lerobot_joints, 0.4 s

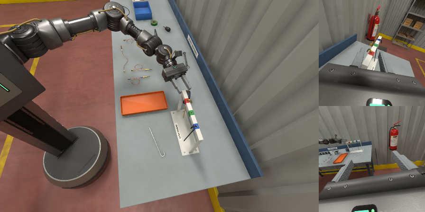R joints -1 57 49 129 -62 22 -98, 432 -386 348, 68 73 -9, 74 -67 7, 110. L joints 87 76 -107 81 10 24 89, 666 525 231, 86 -49 -17, -49 -87 2, 39. Torso joints 737. Camera 797 95 766, -27 46 -85, 83 56 4
{"right_j1.pos": -0.9, "right_j2.pos": 56.7, "right_j3.pos": 49.3, "right_j4.pos": 129.5, "right_j5.pos": -62.4, "right_j6.pos": 22.4, "right_j7.pos": -98.2, "right_grip.pos": 100, "left_j1.pos": 87.1, "left_j2.pos": 76.0, "left_j3.pos": -106.9, "left_j4.pos": 80.9, "left_j5.pos": 9.7, "left_j6.pos": 24.3, "left_j7.pos": 89.2, "left_grip.pos": 35, "t1.pos": 737.3}

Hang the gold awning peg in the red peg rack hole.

{"right_j1.pos": -0.9, "right_j2.pos": 56.7, "right_j3.pos": 49.2, "right_j4.pos": 129.4, "right_j5.pos": -62.4, "right_j6.pos": 22.4, "right_j7.pos": -98.2, "right_grip.pos": 100, "left_j1.pos": 96.4, "left_j2.pos": 85.7, "left_j3.pos": -103.5, "left_j4.pos": 93.4, "left_j5.pos": -9.0, "left_j6.pos": 11.8, "left_j7.pos": 89.6, "left_grip.pos": 90, "t1.pos": 737.2}
